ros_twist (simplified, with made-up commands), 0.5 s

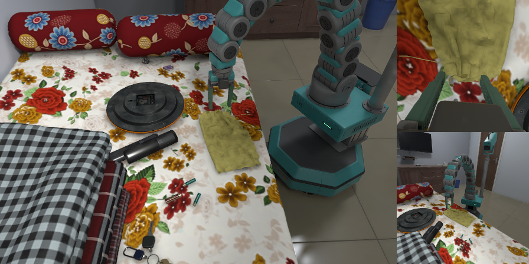R 547 -76 57, 0 0 -100, 94 -35 0, 57. Camera 1035 641 771, -34 -62 -70, -87 49 -1

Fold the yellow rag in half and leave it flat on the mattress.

twist: {linear: {x: 0.001, y: 0.000, z: 0.024}, angular: {x: 0.00, y: 0.00, z: 0.00}}
gripper: {position: 0.080}
